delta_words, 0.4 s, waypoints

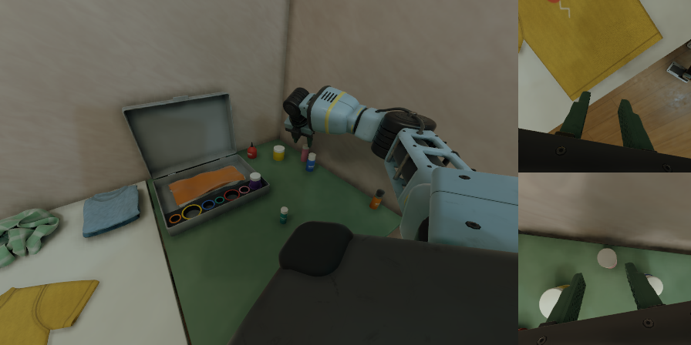R 182 375 707, 28 88 38, 80 0 -60, 53. L -409 314 -150, -16 98 13, 94 19 -29, 37. Base. Head -53 37. Camera 1261, 0 60 80, 100 0 0

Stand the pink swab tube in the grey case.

R right 9 up 2 away 2 L right 0 B500500500 E500500
